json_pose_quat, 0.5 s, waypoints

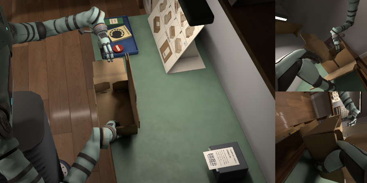R 483 -113 817, 49 6 -87, 6 99 10, 5, tips 12 32 103, 17 49 104, 4 49 105. L 484 227 925, 3 -52 -85, -27 82 -51, 69, tips 13 2 105, 17 -79 106, 4 -81 105. Base. Camera 399 -1007 2095, 12 65 -75, 98 -19 -1
{"right": {"position": [0.483, -0.113, 0.817], "rotation": [0.250, 0.041, 0.966, 0.043], "gripper": 0.005, "thumb": [0.012, 0.032, 0.103], "index": [0.017, 0.049, 0.104], "middle": [0.004, 0.049, 0.105]}, "left": {"position": [0.484, 0.227, 0.925], "rotation": [0.021, 0.137, -0.953, 0.269], "gripper": 0.069, "thumb": [0.013, 0.002, 0.105], "index": [0.017, -0.079, 0.106], "middle": [0.004, -0.081, 0.105]}, "base": [0.000, 0.000, 0.000]}

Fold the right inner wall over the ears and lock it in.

{"right": {"position": [0.484, -0.113, 0.812], "rotation": [0.252, 0.040, 0.966, 0.043], "gripper": 0.000, "thumb": [0.013, 0.042, 0.100], "index": [0.017, 0.044, 0.102], "middle": [0.004, 0.045, 0.104]}, "left": {"position": [0.498, 0.269, 0.883], "rotation": [-0.005, 0.017, -0.939, 0.344], "gripper": 0.059, "thumb": [0.013, -0.003, 0.105], "index": [0.017, -0.075, 0.105], "middle": [0.004, -0.075, 0.105]}}
